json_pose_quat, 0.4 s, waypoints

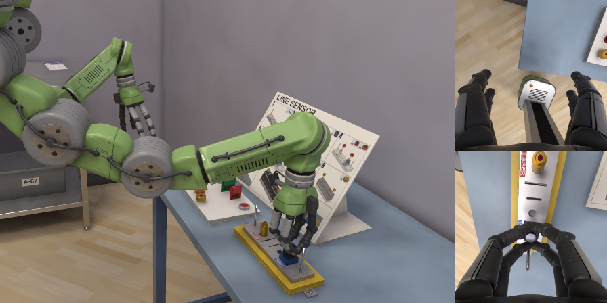R 642 -315 65, 0 0 -100, 97 26 0, 0, tips 19 -4 145, 18 6 146, -18 5 145, -18 -5 145. L 406 337 107, 19 -10 -98, 28 -95 15, 126, tips 18 74 147, 18 -74 147, -18 -74 147, -18 74 147. Base. Camera 231 -1022 598, 31 87 -38, 95 -31 6
{"right": {"position": [0.642, -0.315, 0.065], "rotation": [0.000, 0.607, 0.794, 0.001], "gripper": 0.000, "thumb": [0.019, -0.004, 0.145], "index": [0.018, 0.006, 0.146], "middle": [-0.018, 0.005, 0.145], "ring": [-0.018, -0.005, 0.145]}, "left": {"position": [0.406, 0.337, 0.107], "rotation": [0.064, 0.983, 0.149, 0.087], "gripper": 0.126, "thumb": [0.018, 0.074, 0.147], "index": [0.018, -0.074, 0.147], "middle": [-0.018, -0.074, 0.147], "ring": [-0.018, 0.074, 0.147]}, "base": [0.000, 0.000, 0.000]}

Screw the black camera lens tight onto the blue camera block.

{"right": {"position": [0.642, -0.314, 0.065], "rotation": [0.000, 0.886, 0.464, -0.001], "thumb": [0.018, 0.018, 0.132], "index": [0.018, -0.027, 0.125], "middle": [-0.018, -0.026, 0.124], "ring": [-0.018, 0.026, 0.124]}}
